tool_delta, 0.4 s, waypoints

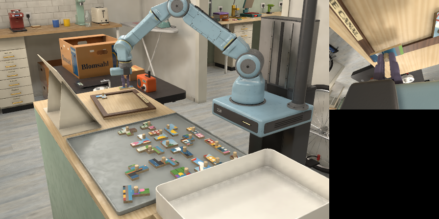R -202 494 1658, 0 100 0, -98 0 -21, 10. Base. Camera 1417, -1 36 93, 100 2 0

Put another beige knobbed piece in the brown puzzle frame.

R500502508500500500490 B500500500
